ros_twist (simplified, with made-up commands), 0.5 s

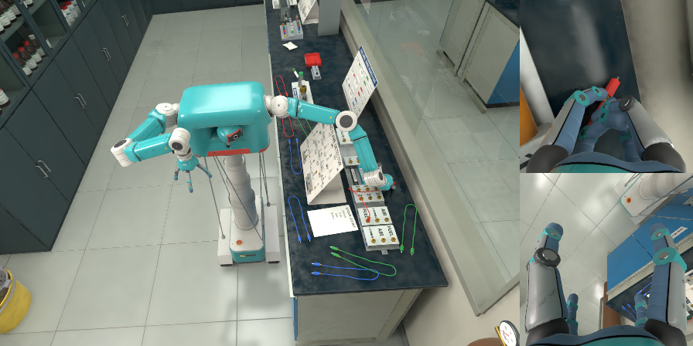R 401 -120 1186, 0 0 -100, 0 100 0, 126, tips 0 -73 123, 72 0 123, 0 72 123, -72 0 123. L 269 808 866, -33 61 -72, -47 55 69, 0, tips 0 -14 99, 8 0 124, 0 17 77, -8 0 124. Base. Camera 1345 229 2226, -67 -5 -74, 3 100 -8

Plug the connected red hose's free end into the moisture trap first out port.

right_twist: {linear: {x: 0.000, y: 0.000, z: 0.000}, angular: {x: 0.00, y: 0.00, z: 0.00}}
right_gripper: {position: 0.126}
right_thumb: {thumb_x: 0.000, thumb_y: 0.000, thumb_z: 0.000}
right_index: {index_x: 0.000, index_y: 0.000, index_z: 0.000}
right_middle: {middle_x: 0.000, middle_y: 0.000, middle_z: 0.000}
right_ring: {ring_x: 0.000, ring_y: 0.000, ring_z: 0.000}
left_twist: {linear: {x: -0.001, y: -0.002, z: 0.042}, angular: {x: 0.00, y: 0.00, z: 0.00}}
left_gripper: {position: 0.000}
left_thumb: {thumb_x: 0.000, thumb_y: 0.000, thumb_z: 0.000}
left_index: {index_x: 0.017, index_y: 0.000, index_z: 0.009}
left_middle: {middle_x: 0.000, middle_y: -0.006, middle_z: -0.005}
left_ring: {ring_x: -0.014, ring_y: 0.000, ring_z: 0.010}
cmd_vel: {linear: {x: 0.000, y: 0.000}, angular: {z: 0.000}}
